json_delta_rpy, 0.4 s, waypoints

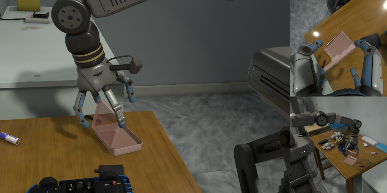R 191 440 91, 9 -32 -94, -26 91 -34, 101, tips 0 -58 123, 57 0 123, 0 57 123, -59 0 123. Camera -399 555 420, 85 -28 -44, -27 -96 8

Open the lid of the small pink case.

{"arm": {"position": {"x": 0.7, "y": 0.2, "z": 5.6}, "grip": 0.94, "thumb": {"thumb_x": 0.0, "thumb_y": -7.3, "thumb_z": 0.0}, "index": {"index_x": 8.2, "index_y": 0.0, "index_z": 0.0}, "middle": {"middle_x": 0.0, "middle_y": 9.2, "middle_z": 0.0}, "ring": {"ring_x": -7.2, "ring_y": 0.0, "ring_z": 0.0}}}
